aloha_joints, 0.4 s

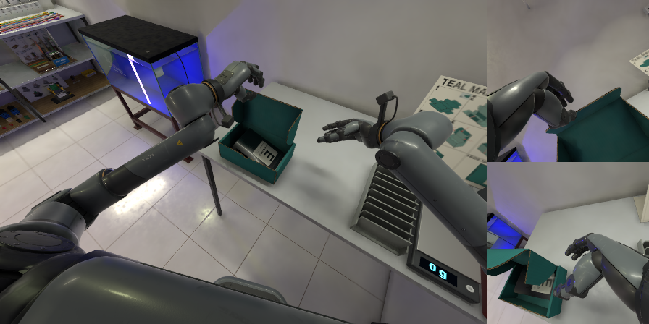R joints 20 57 -24 125 54 -60 98, 576 -129 981, 7 81 -59, 87 -33 -36, 70, tips 17 3 123, 27 90 125, 6 90 125, -16 90 121. L joints 19 48 -27 126 9 -34 48, 608 97 1082, 63 -39 -67, -62 26 -74, 16, tips 17 -31 123, 25 -63 124, 6 -64 123, -14 -65 122. Torso joints 631. Base. Camera 122 17 1378, 59 14 -79, 23 -97 0
[0.334, 0.835, -0.469, 2.200, 0.163, -0.596, 0.836, 0.17, 0.017, -0.031, 0.123, 0.025, -0.063, 0.124, 0.006, -0.064, 0.123, -0.014, -0.065, 0.122, 0.357, 0.990, -0.415, 2.174, 0.940, -1.044, 1.710, 0.73, 0.017, 0.003, 0.123, 0.027, 0.090, 0.125, 0.006, 0.090, 0.125, -0.016, 0.090, 0.121, 0.631, 0.000, 0.000, 0.000]

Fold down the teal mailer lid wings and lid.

[0.604, 0.858, -0.559, 2.249, 0.232, -1.124, 0.870, 0.33, 0.017, -0.024, 0.123, 0.026, -0.070, 0.125, 0.006, -0.071, 0.124, -0.015, -0.070, 0.121, 0.666, 0.943, -0.469, 1.946, 1.300, -1.355, 1.651, 0.84, 0.017, -0.002, 0.123, 0.028, 0.095, 0.125, 0.006, 0.096, 0.125, -0.017, 0.096, 0.121, 0.631, 0.000, 0.000, 0.000]
